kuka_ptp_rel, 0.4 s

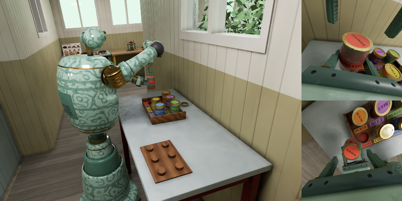R joints 119 14 -106 78 -99 104 -110, 518 -57 261, -1 -1 -100, -68 -73 1, 88. L joints 91 25 -110 114 12 -54 -70, 518 -57 169, 69 -64 -34, -68 -74 0, 67. Torso joints 352. Base. Camera -538 -1104 662, 65 65 -40, 69 -72 -6

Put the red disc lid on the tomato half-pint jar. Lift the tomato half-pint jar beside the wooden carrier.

R: PTP_REL {A1 -0.07, A2 -0.06, A3 -0.04, A4 -0.22, A5 0.01, A6 0.01, A7 -0.17}
L: PTP_REL {A1 0.00, A2 -0.05, A3 -0.02, A4 -0.18, A5 -0.02, A6 0.16, A7 -0.02}
L: GRIP(54.6)
SET_base({forward 1.3, left 24.2, turn_left 7.96})
